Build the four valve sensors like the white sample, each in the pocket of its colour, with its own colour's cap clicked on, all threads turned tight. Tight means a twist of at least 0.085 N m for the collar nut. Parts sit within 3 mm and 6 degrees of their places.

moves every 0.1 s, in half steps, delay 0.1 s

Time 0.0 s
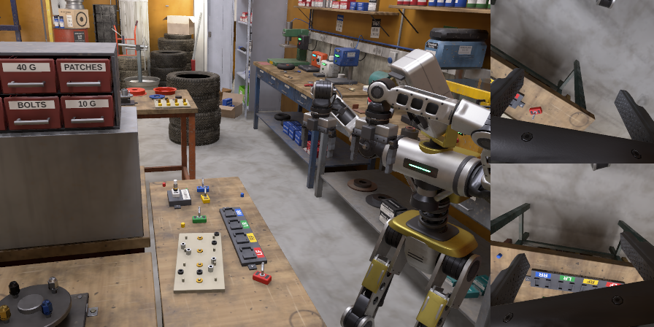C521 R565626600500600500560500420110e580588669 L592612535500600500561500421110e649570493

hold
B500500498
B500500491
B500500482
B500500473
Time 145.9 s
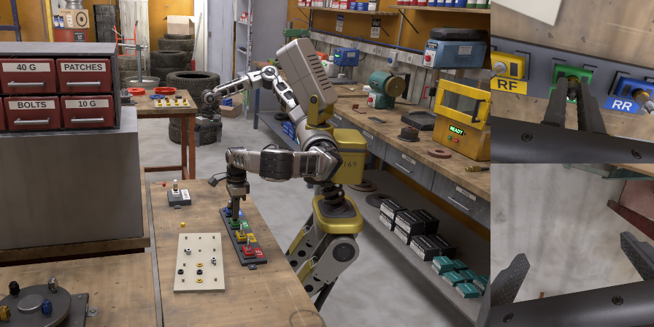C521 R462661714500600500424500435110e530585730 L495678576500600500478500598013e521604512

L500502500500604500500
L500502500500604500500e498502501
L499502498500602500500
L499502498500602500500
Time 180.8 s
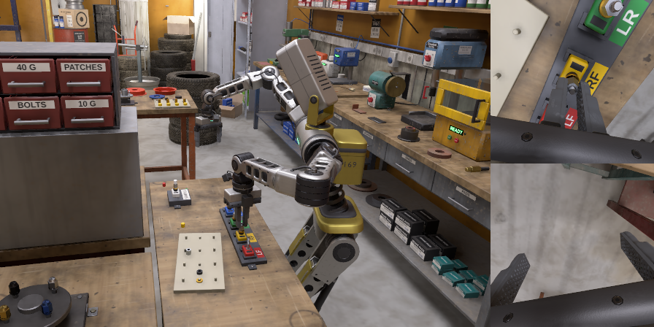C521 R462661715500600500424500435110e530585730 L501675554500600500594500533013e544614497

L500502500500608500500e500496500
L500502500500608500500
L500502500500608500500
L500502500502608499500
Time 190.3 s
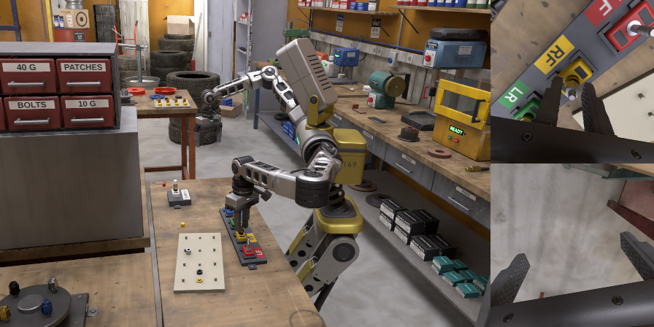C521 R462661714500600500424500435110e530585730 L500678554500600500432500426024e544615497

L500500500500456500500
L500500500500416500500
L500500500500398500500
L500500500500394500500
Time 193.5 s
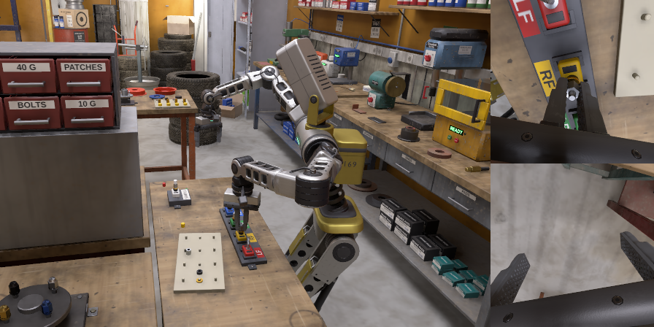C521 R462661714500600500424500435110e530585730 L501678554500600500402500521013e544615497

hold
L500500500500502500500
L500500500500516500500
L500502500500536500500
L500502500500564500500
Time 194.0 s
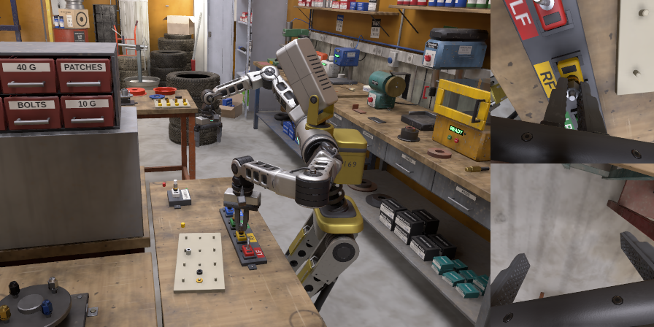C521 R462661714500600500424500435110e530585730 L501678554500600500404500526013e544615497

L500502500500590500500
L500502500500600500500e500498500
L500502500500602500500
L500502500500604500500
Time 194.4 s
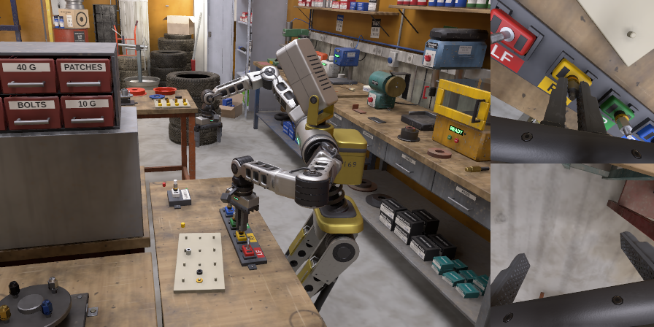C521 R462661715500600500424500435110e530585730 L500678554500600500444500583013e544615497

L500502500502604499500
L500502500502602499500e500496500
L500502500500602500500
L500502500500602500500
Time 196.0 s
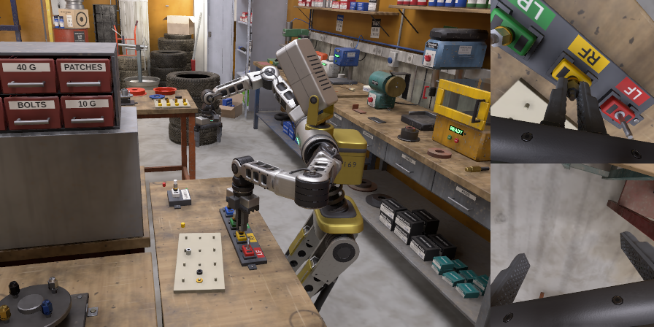C521 R462661714500600500424500435110e530585730 L501678554500600499556500417013e544615497

L500500500500602500500
L498500501500604500500
L499500498500602500500
L499500498501602502500
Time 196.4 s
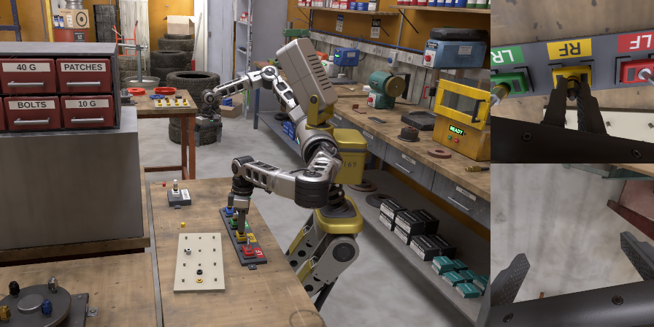C521 R462661714500600500424500435110e530585730 L501678554500600500491500400013e544615497

L500500500501596502500e503494501
L500500500500560500500
hold
L500500500
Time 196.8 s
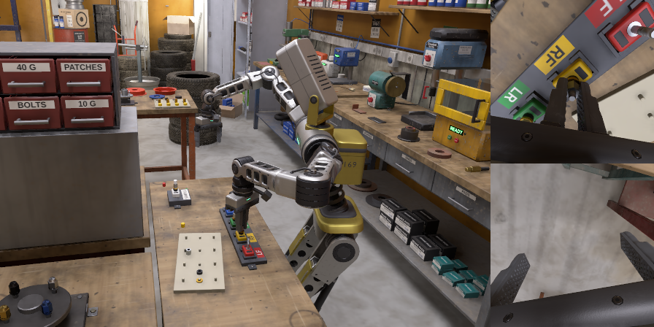C521 R462661714500600500424500435110e530585730 L501678554500600500432500427013e544615497

L500500500500500500500
hold
L500500500500500500511
hold
hold
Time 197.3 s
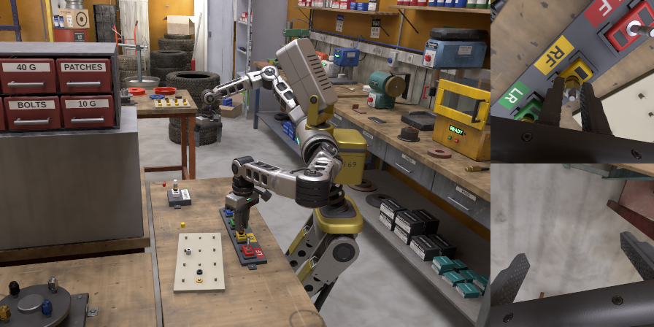C521 R462661714500600500424500435110e530585730 L501678554500600500432500427024e544615497

hold
L500500500500492500500
L500500500500456500500
L500500500500416500500
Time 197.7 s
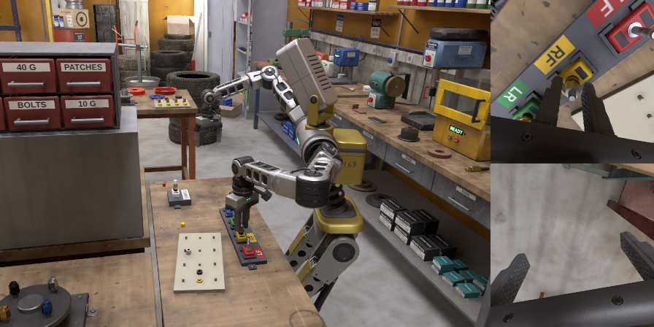C521 R462661714500600500424500435110e530585730 L501678554500600500437500422024e544615497

L500500500500398500500
L500500500500394500500
L500500500500394500500
L500500500500394500500e500494500
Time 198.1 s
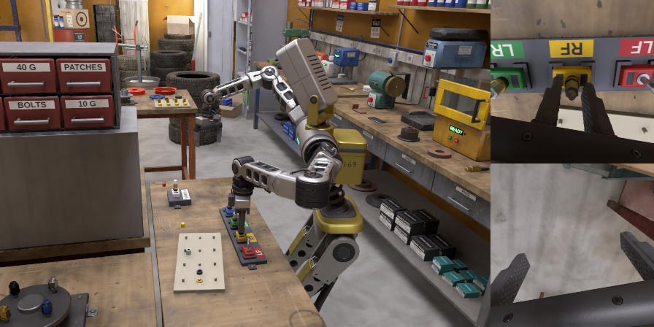C521 R462661714500600500424500435110e530585730 L501678554499600500509500400024e544616497

L500500500500394500500
L500500500500396500500
L500500500499396498500
L500500500500394500500
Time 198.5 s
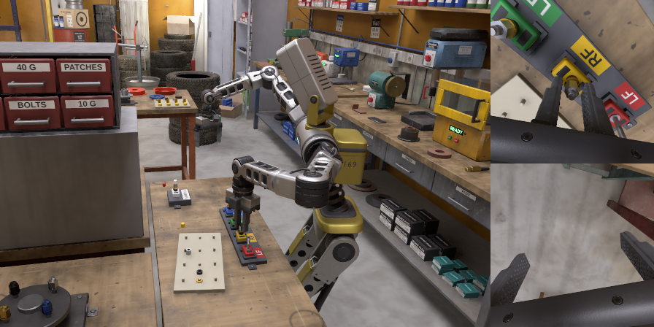C521 R462661714500600500424500435110e530585730 L501678554500600499578500437024e544615497

L500500500500394500500e502496499
L500500500500394500500
L498500501500394500500
L500500500500396500500
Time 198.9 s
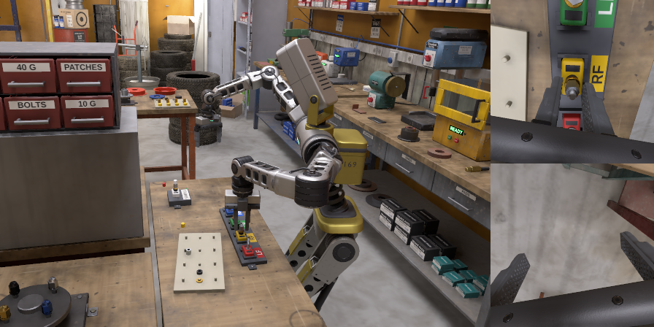C521 R462661714500600500424500435110e530585730 L501678554500600500599500513024e544615497

L500500500500396500500e502496499
L500500500500394500500
L500500500500394500500
L500500500500394500500
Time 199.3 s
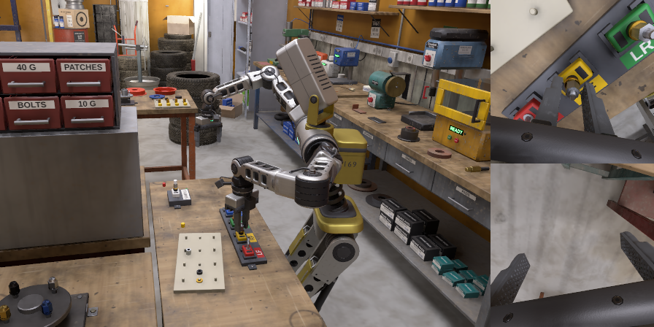C521 R462661714500600500424500435110e530585730 L500678554500600500559500580024e544615497

L500500500500394500500
L500500500500394500500e499494503
L500500500499396498500
L500500500499396498500
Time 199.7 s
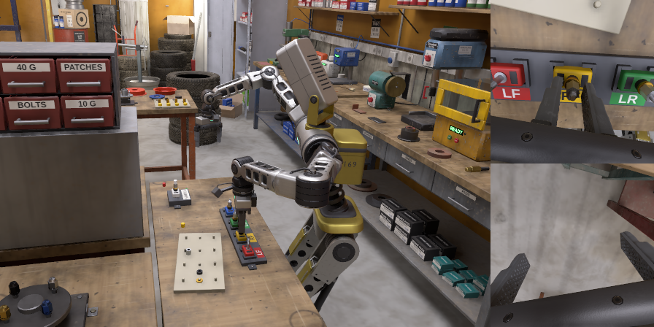C521 R462661714500600500424500435110e530585730 L500678554500600500493500600024e544615497

L500500500500394500500
L500500500500394500500
L500500500500394500500e499496503
L500500500500402500500
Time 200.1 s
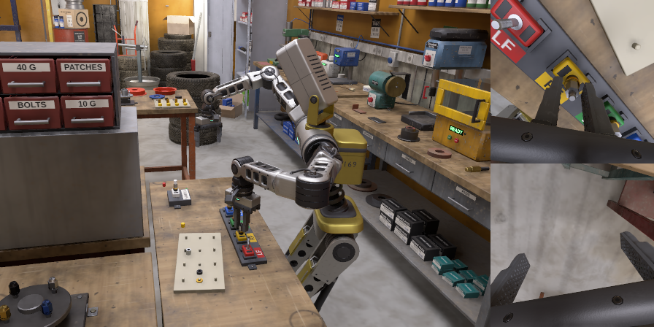C521 R462661714500600500424500435110e530585730 L501678554500600501423500564024e544615497

L500500500500440500500
L502500499499480498500
L500500500
L500500500500500500476
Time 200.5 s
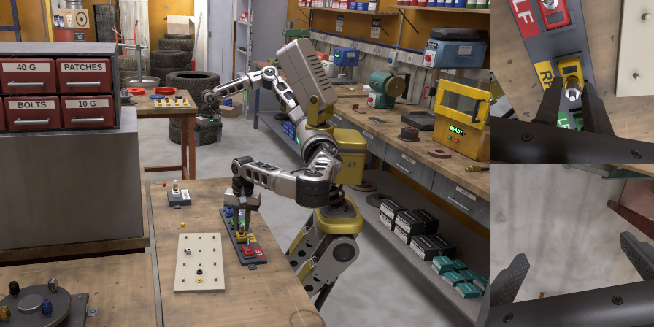C521 R462661714500600500424500435110e530585730 L501678554500600500402500522024e544615497

L500500500
hold
hold
L500500500500504500500
L500500500500516500500
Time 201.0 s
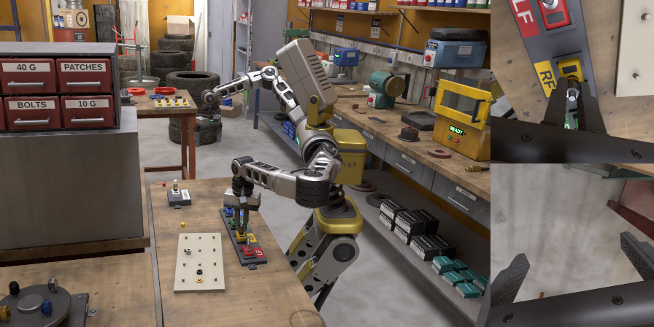C521 R462661714500600500424500435110e530585730 L501678554500600500402500522013e544615497

L500502500500534500500
L500502500500564500500
L500502500500590500500
L500502500500600500500e498498501
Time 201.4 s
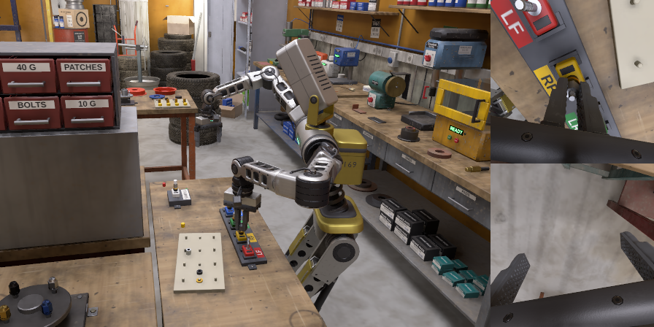C521 R462661714500600500424500435110e530585730 L501678554500600500409500541013e544615497

L500502500500602500500
L500502500500602500500
L500502500500602500500e498500501
L500502500502602499500
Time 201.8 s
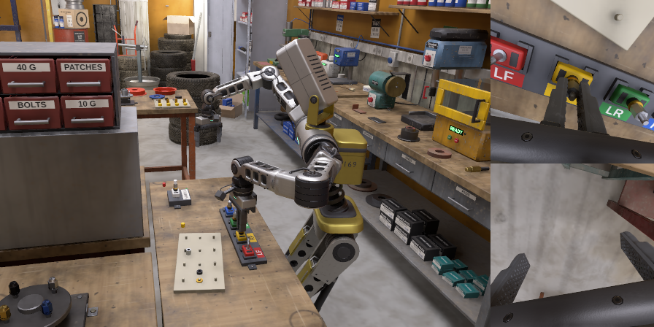C521 R462661714500600500424500435110e530585730 L501678554500600500462500593013e544615497

L500502500502604499500
L500500500501604502500e501496502
L500500500501602502500
L500500500500602500500
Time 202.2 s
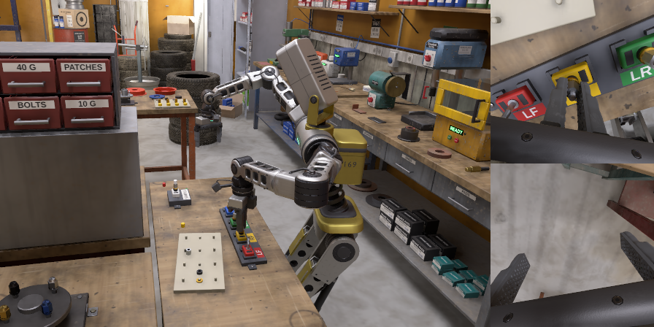C521 R462661714500600500424500435110e530585730 L501678554500600500548500588013e544615497

L500502500500602500500
L500502500500602500500
L500500500500602500500e500496500
L500500500502602499500
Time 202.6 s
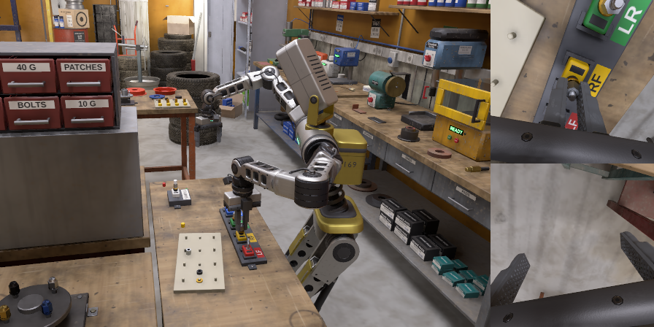C521 R462661714500600500424500435110e530585730 L501678554500600499596500529013e543615497

L500500500502604499500
L500500500500604500500
L500500500500602500500e500496500
L500500500500602500500
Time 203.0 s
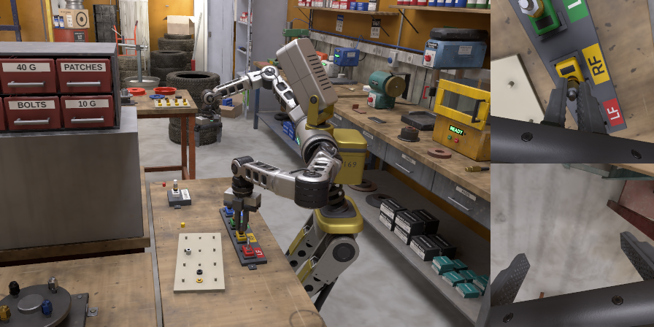C521 R462661714500600500424500435110e530585730 L501678554500600500588500453013e544615497

L500500500500602500500
L500500500500602500500
L500500500501602502500
L500500500501604502500e503494501
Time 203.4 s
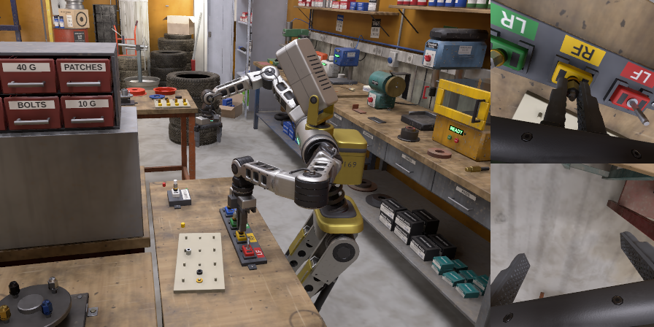C521 R462661714500600500424500435110e530585730 L501678554500600500539500408013e544615497

L500500500500604500500
L500500500500602500500
L500500500500594500500
L500500500500560500500
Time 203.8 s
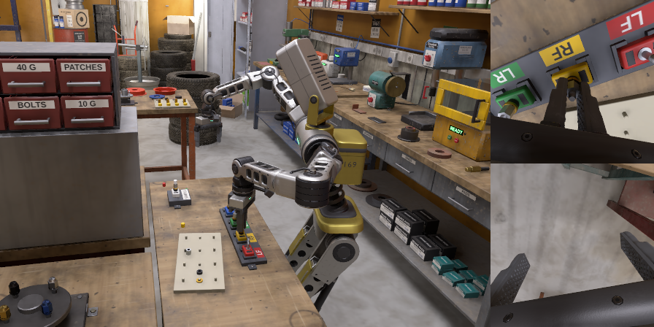C521 R462661714500600500424500435110e530585730 L501678554500600500454500411013e544615497

hold
hold
hold
L500500500500500500511
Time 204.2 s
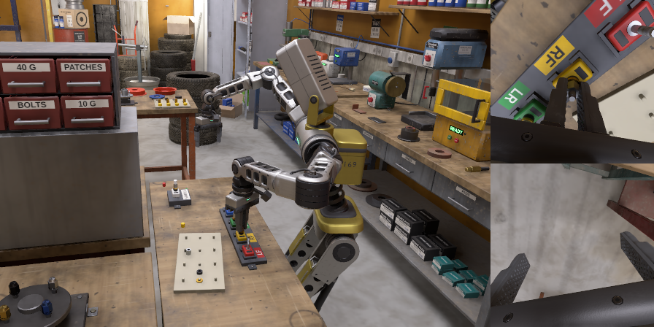C521 R462661714500600500424500435110e530585730 L501678554500600500432500427013e544616497

hold
hold
hold
L500500500500476500500
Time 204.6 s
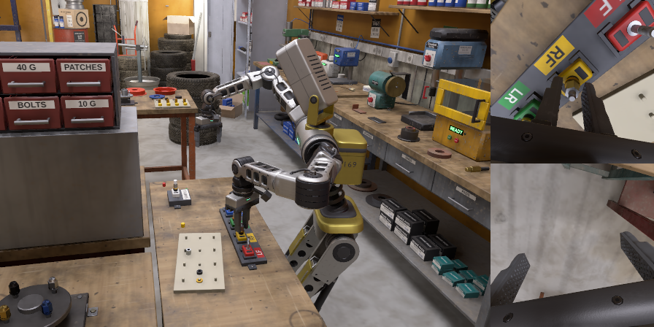C521 R462661714500600500424500435110e530585730 L501678554500600500432500427024e544616497

L500500500500432500500
L500500500500404500500
L500500500500396500500e500496500
L500500500500394500500
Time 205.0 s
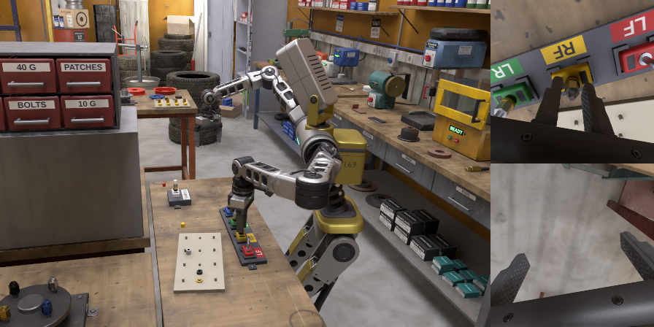C521 R462661714500600500424500435110e530585730 L501678554500600500479500402024e544616497

L500500500500394500500
L500500500500396500500
L500500500500396500500e500496500
L500500500500394500500
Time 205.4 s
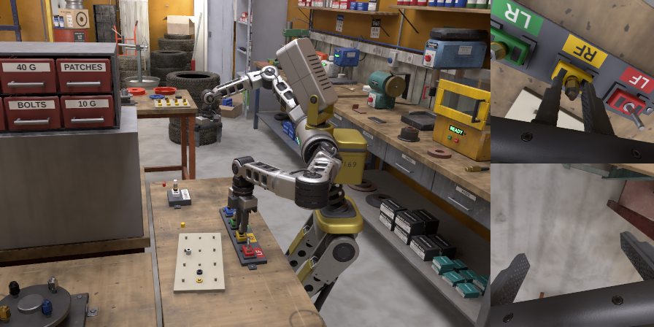C521 R462661714500600500424500435110e530585730 L501678554499600500547500412024e544616497

L500500500500394500500
L500500500500394500500
L500500500500394500500e500494500
L500500500500394500500
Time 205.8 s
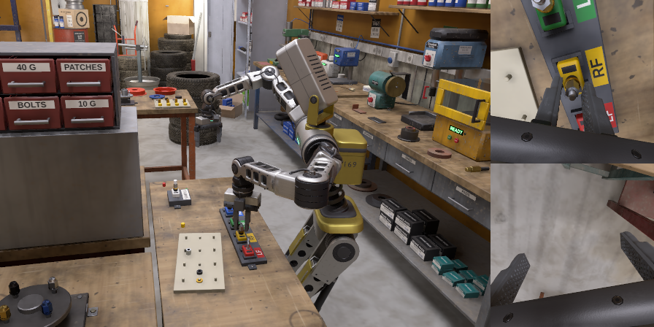C521 R462661714500600500424500435110e530585730 L501678554500600499599500483024e544616497

L500500500500396500500
L500500500500396500500
L500500500500394500500
L500500500500394500500e502496499
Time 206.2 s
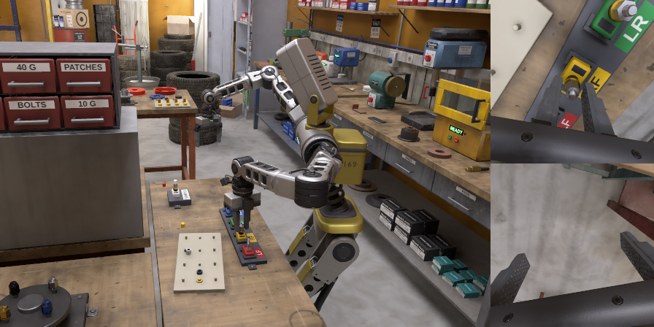C521 R462661714500600500424500435110e530585730 L501678554500600499586500550024e544615497

L500500500500394500500
L500500500500394500500
L500500500500394500500
L500500500500396500500e502498499
